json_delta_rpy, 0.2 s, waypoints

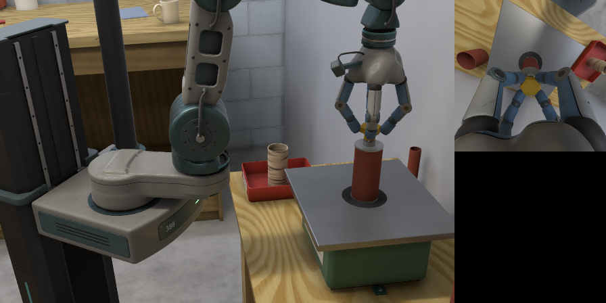R 503 226 312, 0 0 -100, -23 97 0, 34, tips 0 -26 157, 27 0 157, 0 27 157, -27 0 157. Base. Camera 675 -702 712, -42 79 -44, 89 45 -4

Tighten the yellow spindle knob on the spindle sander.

{"arm": {"position": {"x": 0.4, "y": 0.6, "z": 1.1}, "rotation": {"roll": 0.0, "pitch": 0.0, "yaw": -49.1}, "grip": 0.13, "thumb": {"thumb_x": 0.0, "thumb_y": 14.0, "thumb_z": -6.1}, "index": {"index_x": -21.8, "index_y": 0.0, "index_z": -10.4}, "middle": {"middle_x": 0.0, "middle_y": -22.7, "middle_z": -11.2}, "ring": {"ring_x": 22.7, "ring_y": 0.0, "ring_z": -11.3}}, "base": {"forward": 0.2, "left": 0.0, "turn_left": 0.0}}
